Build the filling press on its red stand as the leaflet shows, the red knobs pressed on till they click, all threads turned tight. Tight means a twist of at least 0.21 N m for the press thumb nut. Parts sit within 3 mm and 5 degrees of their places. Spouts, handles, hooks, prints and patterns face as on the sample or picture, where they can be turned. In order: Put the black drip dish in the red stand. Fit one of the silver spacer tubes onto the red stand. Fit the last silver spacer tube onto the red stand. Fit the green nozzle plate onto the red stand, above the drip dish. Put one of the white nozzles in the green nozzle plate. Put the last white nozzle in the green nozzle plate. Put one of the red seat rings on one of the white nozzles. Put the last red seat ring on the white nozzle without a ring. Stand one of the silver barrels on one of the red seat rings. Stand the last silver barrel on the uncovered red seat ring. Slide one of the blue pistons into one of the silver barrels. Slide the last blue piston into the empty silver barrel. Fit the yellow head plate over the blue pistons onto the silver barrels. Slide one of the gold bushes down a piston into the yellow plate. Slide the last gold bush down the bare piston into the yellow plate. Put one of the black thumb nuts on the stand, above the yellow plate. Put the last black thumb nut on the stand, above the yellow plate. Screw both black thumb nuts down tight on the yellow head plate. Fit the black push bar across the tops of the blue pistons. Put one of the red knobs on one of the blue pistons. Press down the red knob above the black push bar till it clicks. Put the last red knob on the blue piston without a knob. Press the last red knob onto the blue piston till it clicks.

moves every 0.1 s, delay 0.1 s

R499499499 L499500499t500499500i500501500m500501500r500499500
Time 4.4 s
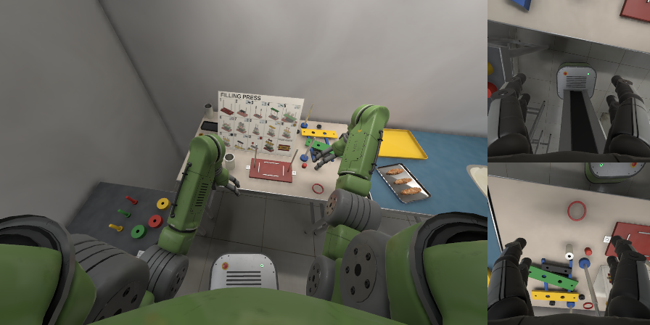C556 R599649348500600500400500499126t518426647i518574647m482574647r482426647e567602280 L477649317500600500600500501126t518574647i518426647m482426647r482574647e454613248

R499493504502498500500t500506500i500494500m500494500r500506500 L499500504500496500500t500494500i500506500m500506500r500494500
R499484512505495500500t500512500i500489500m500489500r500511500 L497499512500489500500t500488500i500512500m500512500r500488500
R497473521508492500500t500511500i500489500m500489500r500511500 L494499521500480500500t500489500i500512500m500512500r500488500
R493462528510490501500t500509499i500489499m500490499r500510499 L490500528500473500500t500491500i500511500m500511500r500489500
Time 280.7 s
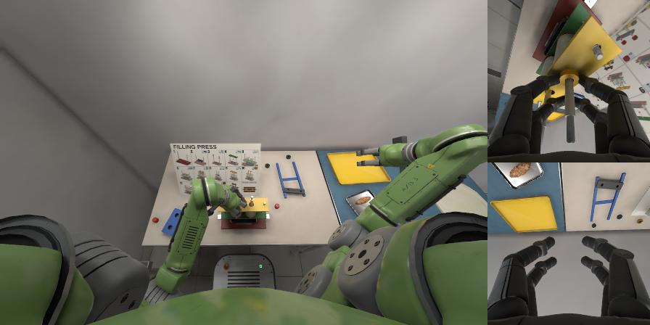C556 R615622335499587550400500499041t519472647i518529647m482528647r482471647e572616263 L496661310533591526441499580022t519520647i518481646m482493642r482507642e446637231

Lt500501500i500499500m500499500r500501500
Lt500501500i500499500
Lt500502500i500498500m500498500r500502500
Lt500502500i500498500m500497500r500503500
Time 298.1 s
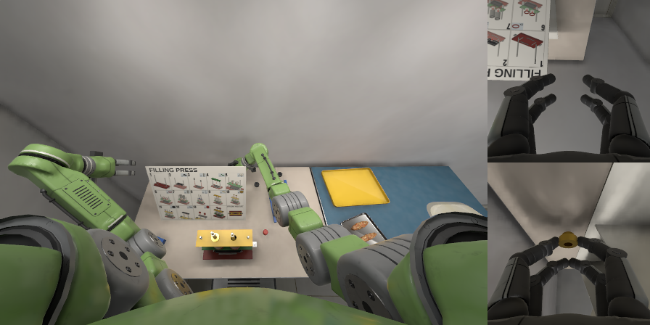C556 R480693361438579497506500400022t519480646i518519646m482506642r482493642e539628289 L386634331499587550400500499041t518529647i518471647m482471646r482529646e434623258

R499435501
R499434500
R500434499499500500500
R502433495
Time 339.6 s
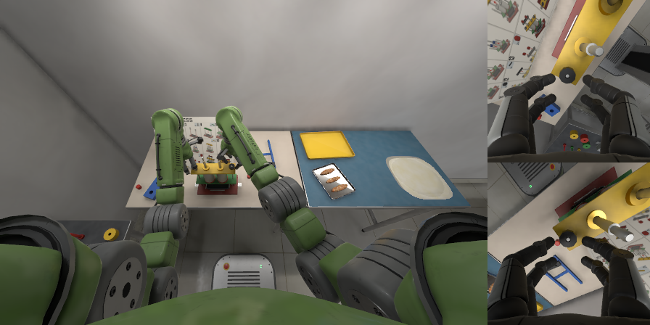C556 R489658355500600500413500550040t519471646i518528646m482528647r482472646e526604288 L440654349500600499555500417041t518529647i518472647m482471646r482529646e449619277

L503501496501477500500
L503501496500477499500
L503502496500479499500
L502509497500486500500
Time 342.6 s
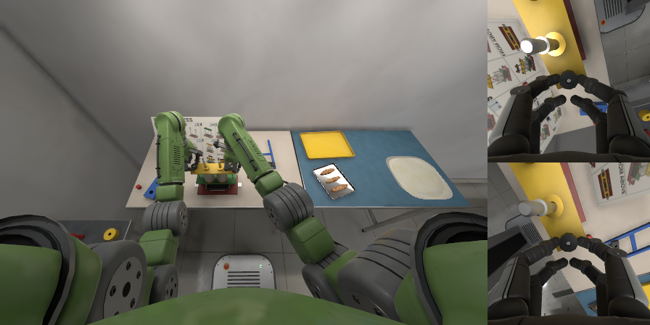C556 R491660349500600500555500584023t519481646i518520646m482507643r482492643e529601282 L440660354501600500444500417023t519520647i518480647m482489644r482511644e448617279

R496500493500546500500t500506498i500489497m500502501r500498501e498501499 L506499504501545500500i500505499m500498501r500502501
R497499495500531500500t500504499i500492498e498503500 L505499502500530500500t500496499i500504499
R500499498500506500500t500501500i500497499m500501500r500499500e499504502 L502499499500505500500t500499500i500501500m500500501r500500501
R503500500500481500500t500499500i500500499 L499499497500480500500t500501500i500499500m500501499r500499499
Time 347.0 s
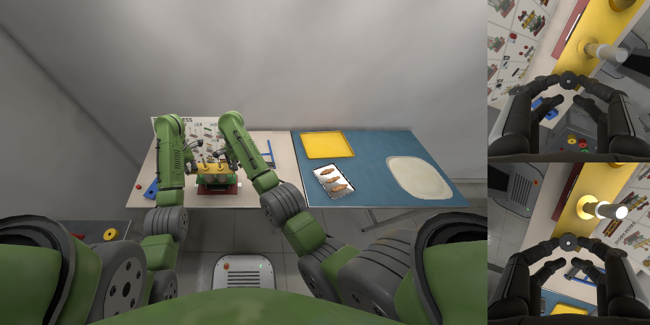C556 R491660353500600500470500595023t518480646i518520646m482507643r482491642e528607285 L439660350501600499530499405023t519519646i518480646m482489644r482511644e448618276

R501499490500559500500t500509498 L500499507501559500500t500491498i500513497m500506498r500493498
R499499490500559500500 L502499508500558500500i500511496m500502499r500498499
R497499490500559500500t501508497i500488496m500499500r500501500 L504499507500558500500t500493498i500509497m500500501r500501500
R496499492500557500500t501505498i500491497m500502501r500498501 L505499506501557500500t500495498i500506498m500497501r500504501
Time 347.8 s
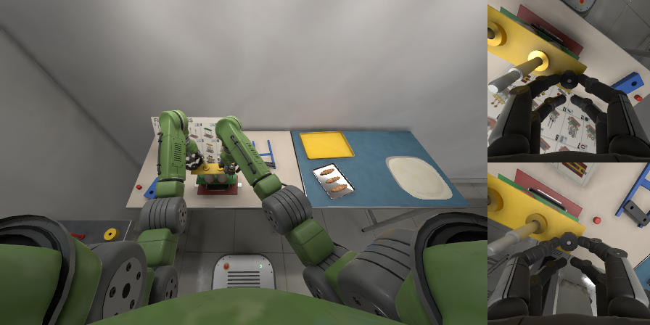C556 R489661348500600500589500546024t518480646i518521647m482511645r482487645e528602282 L442660356500600500411500454024t519520647i518480646m482487645r482512645e449613280

Rt500502499i500495498m500502500r500499500 Lt499495498i501503499m500500499
Rt500505499i500491497m500497499r500503499 Li501504499m500501500r500499500
R501499499500498500500t500504499i500492498r500504499 L501499499500497500500t500497499i500503499r500499500
R502499500500488500500t500501500i500497500m500499500r500501500 L500499498500487500500t500499500i500501500m500500501r500499500
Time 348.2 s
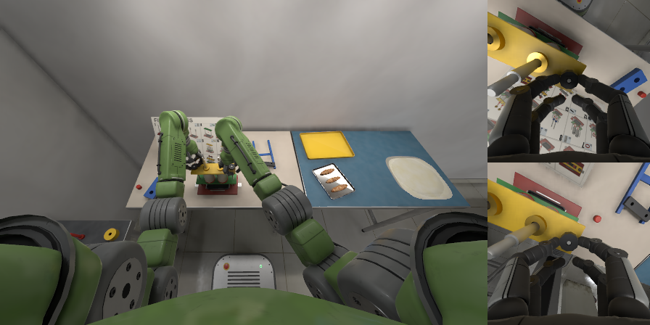C556 R489661348500600500589500546024t518480646i518521646m482511645r482488645e528602281 L442660355500600500411500454024t518520647i518480646m482487645r482513645e449613280

R504499501500475500500t500499500i500501500m500503501r500497501 L498499497500474500500t500501500i500499500m500499500r500501500
R505499503500460500500t500498500i500502500m500504501r500495501 L496499494500459500500t500501500i500498500m500498500r500502500e499502499
R506500505500448500500t500497500i500502500m500505501r500495501e500503503 L496499492500448500500t500502500i500497500m500497500r500503500e499503496
R505499507500442501500t500497500i500502500m500504500r500496500 L497500491500442500500t500502500i500497500m500496500r500504500
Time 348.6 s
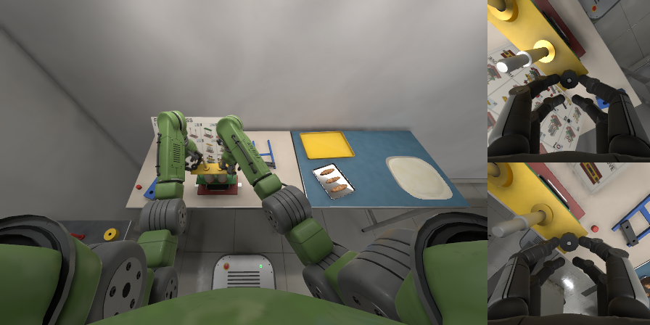C556 R491660349501600500550500586028t518478647i518523647m482514646r482484646e529603282 L440660354500600500450500414029t518523647i518478646m482486645r482514645e448614278

R504499507500441500500t500495500i500504500m500508500r500493500 L499500490500441500500t500504500i500495500m500492501r500508501
R501499507500441500500t500497500i500502500m500509501r500493501 L501499490500442500500t500503500i500497500m500491501r500509501
R499499508500442500500r500493501 L502499490499442500500i500499500r500508501
R498500507500442500500 L504499491499441500500
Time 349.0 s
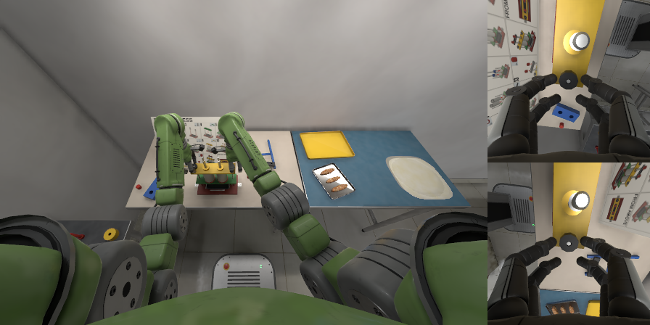C556 R491660353500600500465500594035t518474647i518526647m482523646r482477646e528605286 L440660350500600500535500406036t518526647i518474647m482477646r482522646e448619276

R496500506500443500500t500503500i500496499m500497500r500502500 L505499492500443500500t500496499i500503500m500502500r500497500
R496499504500453500500t500505500i500494500m500495500r500504500 L505499494500454500500t500494499i500505500m500504500
R497499502500468500500t500505500m500495500 L505499496500469500500t500494500r500495500e501502500
R500499499500495500500t500505500i500495500r500504500e499512503 L502499498500495500500t500496500i500505500m500504500r500497500e501497500
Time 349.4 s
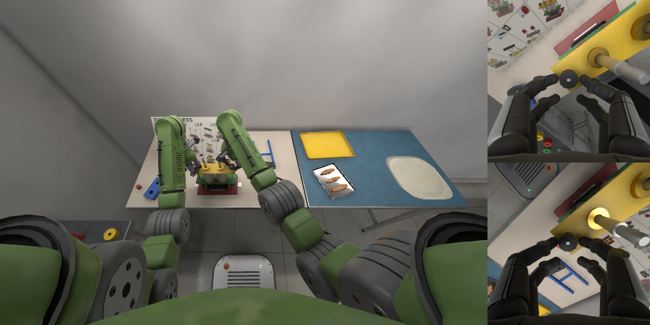C556 R489660356501600500414501550027t518478647i518521647m482520647r482479646e526607288 L441660348500600500586500449028t518521646i518477647m482479646r482520646e449623275

R504499497500520500500t500503499i500496499m500496499r500503499 L499500500500520500500t500499499i500503499m500502499
R506499494501540500500t500506498i500492497m500492497r500508498 L496500503500540500500t500497498i500509497m500506498r500494498
R506499492501552500500t500509497i500487495m500488496r500511496 L496499505500552500500t500493497i500514495m500510496r500489496
R505500491500557500500t500508497m500491496 L497499506500557500500t500492498m500510497r500489496
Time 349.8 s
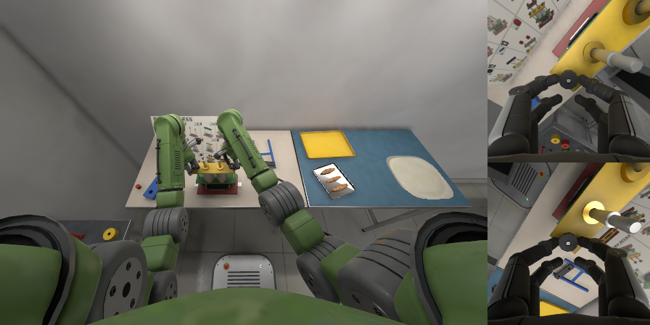C556 R491659354501600500450500586023t518480646i518520646m482513644r482486645e527607286 L440659349501600500550500414024t518520646i518480646m482485644r482514645e448619276

R503500490500559501500t500510497i500486495m500492497r500508497 L499499507500559500500t500492498i500512496m500508498r500492497
R501499490500559500500 L501499508501559500500t500492498i500513496
R500499490500558500500m500497500e501495494 L503499507501558500500e500487506
R498499490500558500500t500508497i500487496m500499500r500501500 L505498507501558500500t500491497
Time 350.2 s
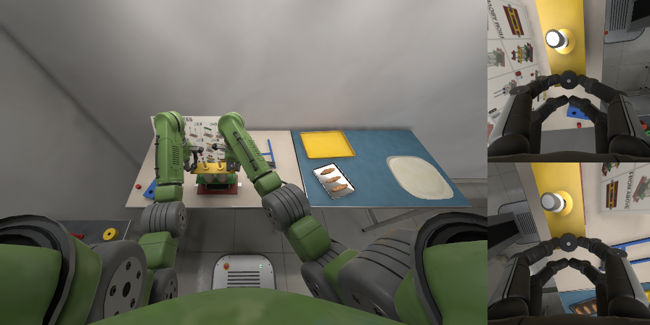C556 R491660350500600500535500594022t518481646i518520646m482506642r482492642e529605283 L440660353501600500466500406023t519519646i518480646m482492643r482507642e448615278

R496499491500557500500t500507498i500488497m500501501r500499501 L506499506501557500500
R496500493501547500500t500505498i500490497m500503501r500497501 L506499504501547500500
R498499495501531500500t500504499i500493498r500498501 L505499502500531500500t500494498i500508498
R501499498500505500500t500501500i500497499m500500499r500500499 L502499499500505500500t500498499i500503499m500501500r500499500
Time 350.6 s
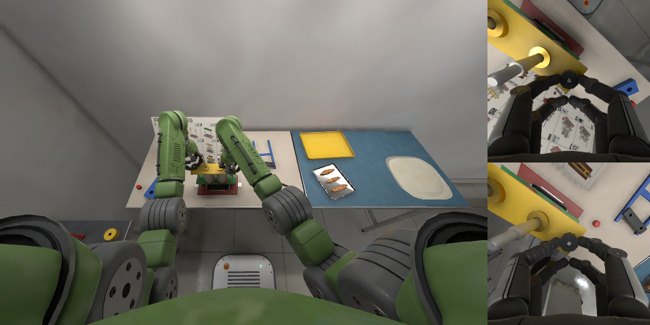C556 R490661348501600500586499551023t518481646i518520647m482508643r482490643e529602281 L441661355501600499414500449023t519520646i518481646m482492643r482507642e449612280

R503500500499481500500t500499500i500500499m500499499r500501499 L499499497500480500500t500501500i500499500m500499500r500501500
R505499503500460500500i500501500r500500499 L497499494500460500500t500501500i500499500m500498500r500502500
R506499505500447501500t500498500i500501500m500501500r500498500e501510506 L496499492500448500500t500502500i500498500m500497500r500503500e499506496
R505499507500442501500t500498500i500501500m500503501r500497501 L497499491500443500500t500502500i500498500m500497500r500503500
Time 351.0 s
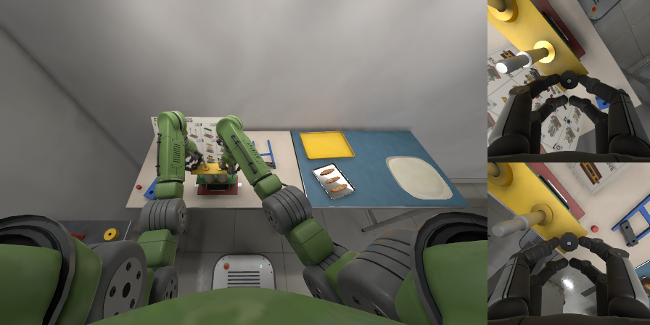C556 R491660349500600500550500587028t518479647i518523647m482508642r482491642e529604282 L440660353501600500450500414027t519522646i518479646m482491643r482509642e448614278

R504499508500442500500t500495500i500504500m500509502r500492502 L498499491500441501500t500504500i500495500m500492501r500508501
R501499508500442500500m500513503r500489503 L500499490500441501500t500502500i500495500m500488503r500512503
R499500507500441500500t500498500i500502500m500513503r500489503 L502500490500441500500t500501500i500497500m500488503r500512503
R498500507500441500500m500510502r500491502 L504500491500442500500m500491503r500509503
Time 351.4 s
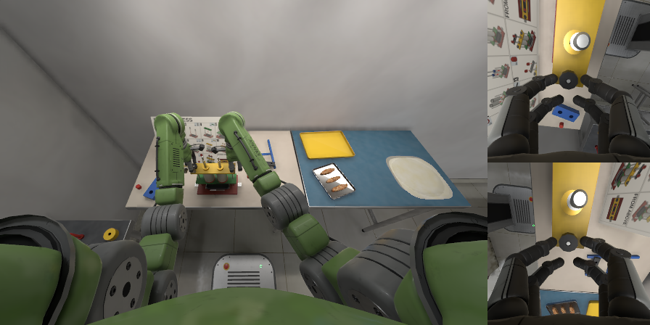C556 R491660353500600500465500594035t518474647i518526647m482519645r482481645e528607286 L440660350500600500535500406035t519525646i518474646m482480645r482519645e448619276

R496499506500444500500t500503500i500496500m500500502r500500502 L506499492499444500500t500498500i500503500m500500502r500501502
R496499504500454500500t500505500i500494500m500497501r500503501 L506499493499454500500t500495500i500505500m500503501r500498501
R497499502500468500500t500505500 L504499496500469500500m500505500r500496500
R500499499501494500500t500502500i500498500m500499500r500501500e499505502 L501499499500494500500t500496500i500504500r500497500
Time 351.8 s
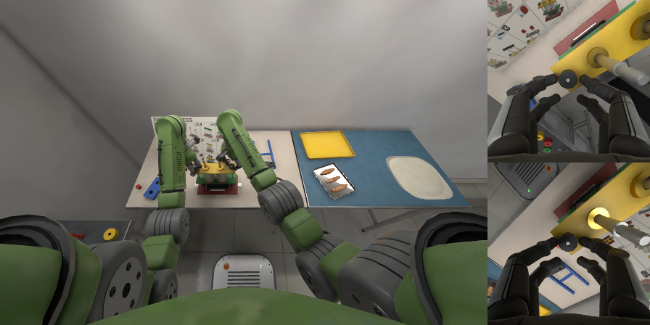C556 R489660356501600499414501551027t518478647i518522647m482520647r482480647e526608289 L441660347500600500586500449028t519521646i518477647m482480647r482520646e449623275

R503499497501519500500t500503498i500495498m500495498r500505498e500506500 L499499501500519500500t500499499i500503499m500503499r500497499e499493501
R505499494500540500500t500507497i500490496m500490496r500510496 L497499503500540500500t500495498i500508497m500508497r500493497
R506500492500553500500t500508497i500489496m500490496r500510496 L496499505500553500500t500493497i500512496m500511496r500490496
R505500491500558500500i500489496m500492497r500508497 L496499506501558500500t500492497i500512496m500511496r500490496
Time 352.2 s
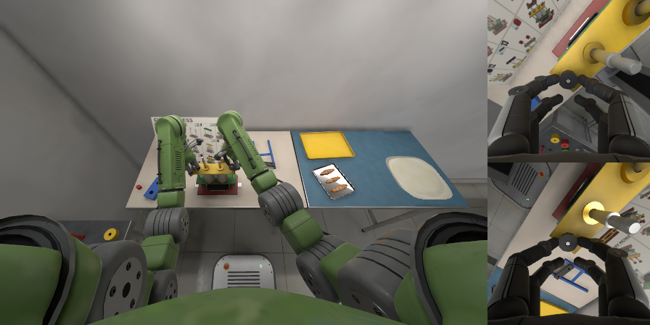C556 R491661354501600500450500586023t518480646i518520646m482512644r482488644e527609287 L440661349500600499550499414024t519519646i518479646m482487644r482514644e449620276

R504499490500558500500t500507498 L498499507501558500500t500493498m500506498r500494498
R502499490501558500500t500508498i500488496m500496499r500504499 L501499507500558500500t500492498i500512497m500504499r500496499
R500500490501559500500i500487496 L503499508500559500500
R498500490500559500500 L504499507501559500500i500511497r500498500
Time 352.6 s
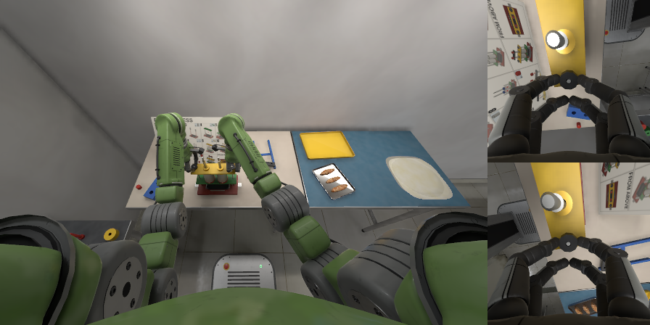C556 R491661350500600500535500594023t518481646i518520646m482507642r482493642e529605283 L440661353500600499465500406023t519520646i518481646m482493642r482508642e448616278

R496499491500556500500 L506499506501556500500t500491497
R496499493500546500500e499496498 L506499504500546500500
R498500495500532500500t500505499i500489497 L505499502500531500500t500494498i500508498m500501500r500499500
R500500498500506500500t500502500i500496499m500499500r500501500 L502499499501506500500t500498499i500503499r500499500
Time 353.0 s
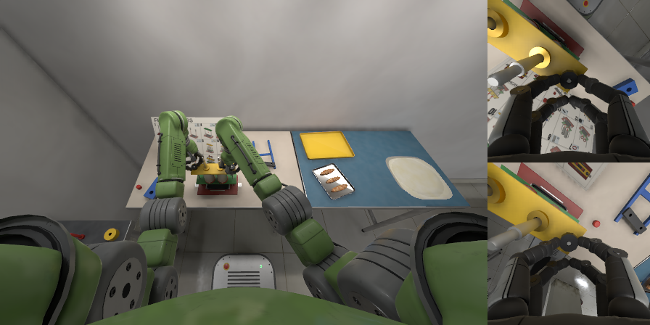C556 R490661348501600500586499551023t518481646i518520646m482507642r482493642e529603281 L441661355500600499414500449023t519520646i518481646m482493643r482508642e449613280

R503500500500480500500t500499500i500501500m500501500r500499500 L499499497501481500500t500501500i500499500m500499500r500501500e499501500
R506500502500460501500i500501500m500502500r500498500 L496499495500460500500t500501500i500498500r500502500
R506499505500447501500t500498500i500501500m500503500r500498500 L496499492500447500500t500501500i500498500m500498500r500503500
R505499507500442500500t500498499i500501499m500503500r500497500 L497500491500442500500t500502500i500498500m500497500r500503500
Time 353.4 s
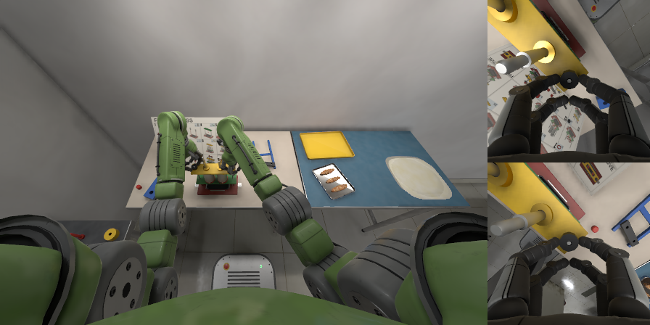C556 R491661349500600500550500587028t518479646i518523647m482509642r482491642e529605282 L440661354500600500450500414028t519522646i518478646m482492643r482509643e448615279

R503499508500441500500t500495499i500504499m500507501r500492501 L498500491500441500500t500504500i500495500m500492501r500508501
R501500508500441500500t500496500i500503500m500512503r500488503 L500499490499441500500i500495500m500487502r500511502e500507495
R499499508500442500500t500498501m500512503r500488503 L502499490499441500500t500501500i500497500m500487503r500512503
R498499507500442500500m500510503r500491503 L504499491500442500500i500500501m500490502
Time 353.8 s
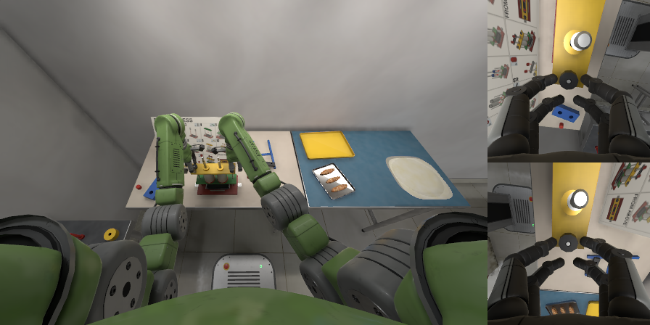C556 R491660353500600500465500594035t518475646i518526646m482519645r482481645e528607286 L440660350501600500535499406036t519526646i518474646m482481645r482519644e448619276

R496499506500443500500i500498501m500500502r500500502 L505499492500444500500t499498500i500502500m500500502r500501502
R496499503500453500500t500504500i500496500e495508507 L506499493500454500500t499496500i500505500r500498501e501505500
R497499501500469500500t500505500i500495500r500504500 L505499496500469500500t500496500i500505500r500497501
R501499499501494500500t500505500i500495500m500497500 L502500498500494500500t500496500i500505500r500497500
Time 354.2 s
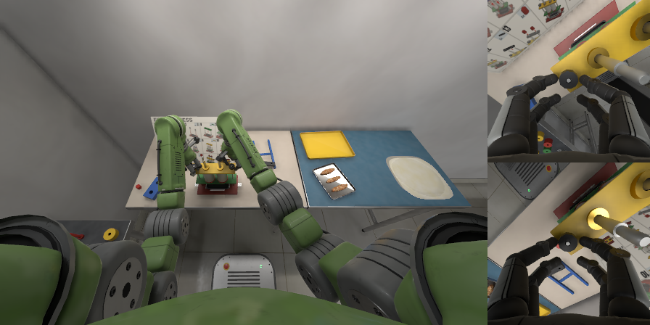C556 R490660355501600499414501551029t518478647i518523647m482520647r482480647e526609289 L441659347501600500586500449029t518522646i518477647m482480647r482521646e449621274

R503499497501519500500t500501500i500499500 L499499501500519500500t500499500i500502500m500502500r500499500
R505499494500540500500t500504498i500495498m500494498r500506498 L496499503500540500500t500497499i500507498m500506498r500494498
R506500493500553500500t500507497i500489496m500489496r500511496 L495499505500553500500t500493498i500512496m500511496r500490496
R505500492500558500500t500508497i500487495m500488495r500513495 L497499506500558500500t500492497i500513495m500512495r500488495
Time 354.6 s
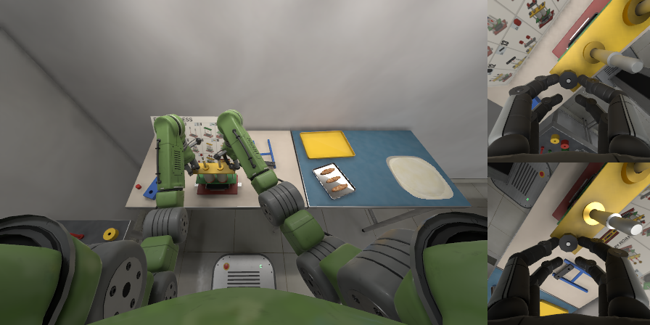C556 R491660354501600500450500586024t518480646i518520646m482514645r482486645e527607287 L440660349501600500550499413024t518520646i518480646m482486645r482515645e448619276

R503499490500558500500i500489496r500509497 L499499507501558500500i500511496m500508497r500492497
R502499490501559500500t500508498i500488497m500495499r500505499e503496492 L501499508501558500500t500491498i500513496m500506499r500494499
R500499490501559500500t500509498 L503499507501559500500
R497499490500558501500r500503500 L505499507501559500500t500491497
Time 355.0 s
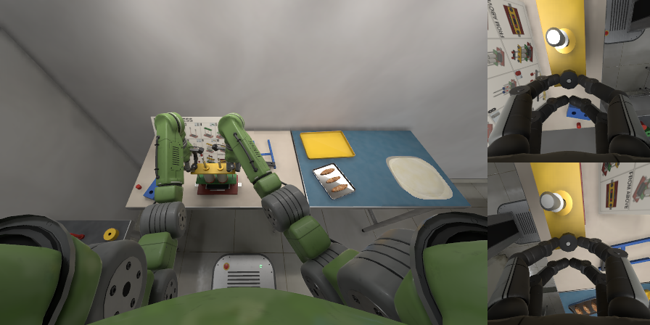C556 R491661350501600500535500594023t518480646i518519646m482507643r482493643e529606283 L440661353501600500465500406023t518519646i518480646m482494643r482508643e448615278

R496500491500556501500 L506499506501556500500t500493497i500511497m500501500r500499500
R496500493500547500500t500505498i500490496m500501500r500499500 L507499504500546500500t500495498i500508498m500498501r500502501
R497500495500534500500t500503499i500492498m500503501r500497501 L506499502500534500500t500496499i500505499m500496502r500505502
R499500497500518500500t500502499i500494498m500504501r500495501 L504499500501518500500t500497499i500504499m500495502r500505502
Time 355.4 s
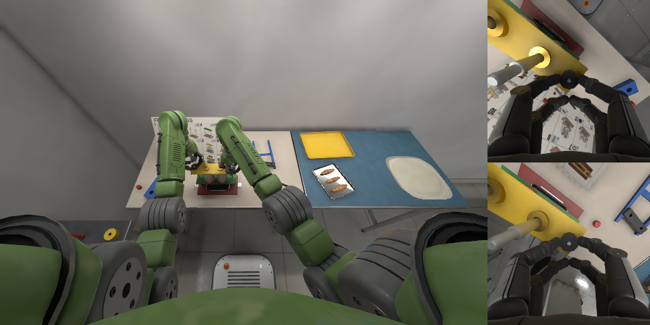C556 R489661348500600500587500550023t518481646i518520646m482508643r482492643e529602281 L441661355501600499413500450023t518520646i518481646m482492644r482509644e449611280

Rt500501500i500495499m500505502r500495502 Li500503499r500504501
Ri500496499 Lm500497500
Rt501503499i500492498m500499500r500501500 L501499499500500500500t500495499i500504499m500499500
Rt501504498 Lt500493498i500506498m500502499r500498499
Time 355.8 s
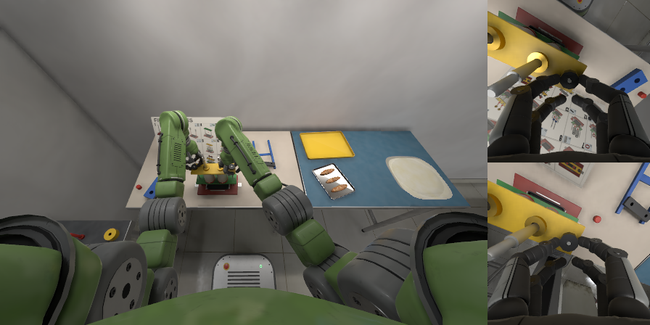C556 R489661348500600500589500545024t518480646i518521647m482512645r482488645e529602281 L442661355501600500411501455024t518521646i518480646m482488645r482513645e449611279

Rt500504499m500498499 Lt500491497i500509497m500505498r500495498
R501499498500498500500t500503500i500494499r500501500 L501499498500498500500t500493498i500507498r500496499
R503499499500488500500t500501500i500498499m500501500r500499500 L499499498500487500500t500498499i500502499m500499500r500500501
R504500501500475500500t500499500i500501500m500502501 L498499497500474500500t500501500i500499500m500496501r500504501
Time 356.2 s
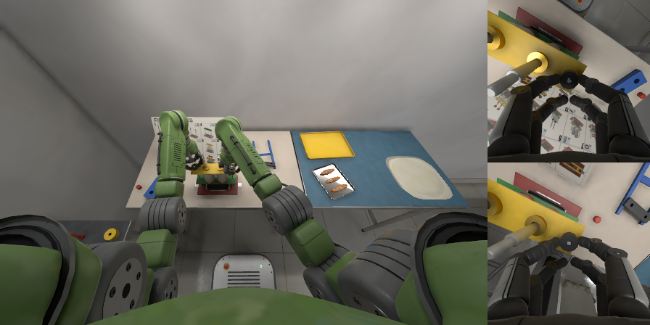C556 R490661348500600500585500552024t519481647i518521647m482510644r482490644e529602281 L441661355501600500415500448024t518520646i518480646m482492643r482510644e449612279

R505500503500459500500t500498500i500501500m500503501r500497501e500510505 L497499494500460500500t500502500i500498500m500495502r500505501e499503501
R506499505500448500500t500498500i500502500m500503501r500497501 L496499492500448500500t500502500i500498500m500495501r500505500
R505499507500443500500t500497499i500501499m500504500r500496500 L497499491500442500500t500503500i500497500m500496501r500504500
R503498508500442500500t500495499i500504499m500508500r500492500 L498499491500442501500t500504500i500495500m500492501r500508501
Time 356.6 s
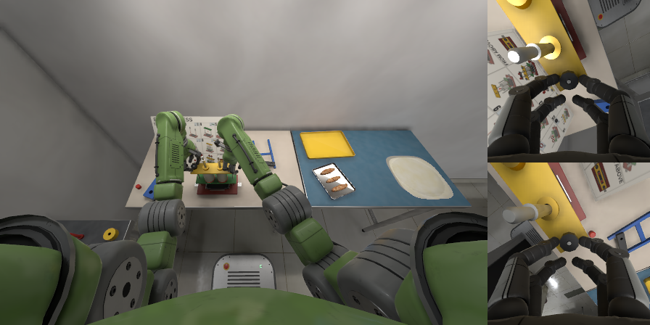C556 R491660350500600500530500595029t519478646i518523647m482513645r482487645e529605283 L440660353501600500470501405030t518523646i518477646m482486645r482515645e448614278

R501499508500441500500t500497500i500503500m500510501r500489501 L500500490499442500500t500502500i500496500m500490501r500509501
R499499508500441500500i500502500m500509501 L502500490499442500500i500498500m500490501r500508501
R498500507500441500500m500506501r500493501 L504499491500441500500r500505501
R497500506500444500500t500502500i500498500m500499501r500501501 L506499492500443500500t500498500i500503500m500502501r500499501
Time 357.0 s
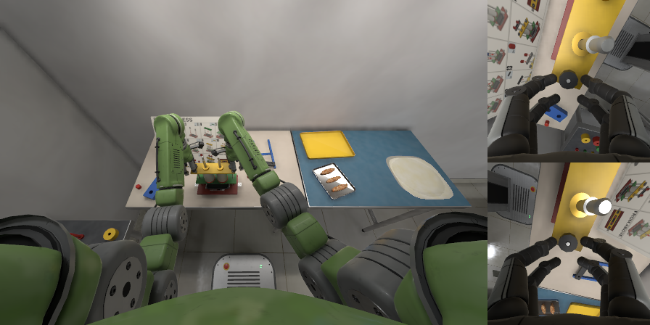C556 R491660354500600500445500584035t519475646i518526646m482523646r482477646e527607287 L440660349500600500555500416035t518525646i518474647m482476646r482524646e448620276

R496499504500454500500t500504500i500496500m500497500r500504500 L506499493500454500500t500495500i500505500r500497501
R497499501500468500500t500504500m500496500r500504500e497507505 L505499496500469500500r500496500e502501499
R500499499500494500500t500504500i500496500m500496500r500504500 L501500498499495500500t500495500i500505500m500504500r500496500e500496501
R503499497500519500500t500499500i500496500 L498500500499519500500t500499500i500503499m500504499r500497499
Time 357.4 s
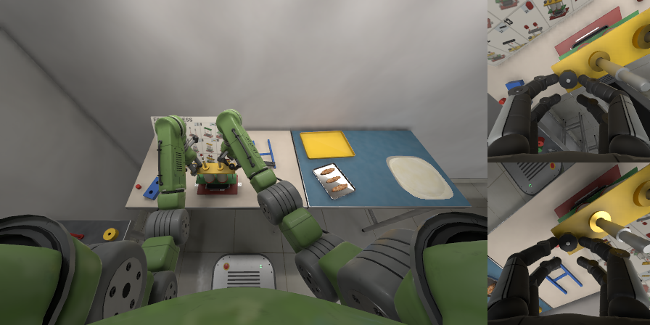C556 R490660355501600500415501552028t519478647i518522646m482520646r482480646e526609288 L441660347500600500585500448028t518521647i518477647m482480647r482521646e449622275

R505499494500540500500t500501500i500499500m500499500r500501500 L496499503500540500500t500496498i500509497m500508497r500493498
R506500492500553500500t500505498i500495498m500495498r500505498e505498493 L496499505501553500500t500494497i500510496m500509496r500492497
R505499491501558500500t500509497i500489496m500490496r500510496 L497499507501558500500t500494498i500510497m500508497r500492498
R504499490501559500500t500510497i500487496m500488496r500512496 L499499507501558500500t500494498i500511497m500506498r500494498
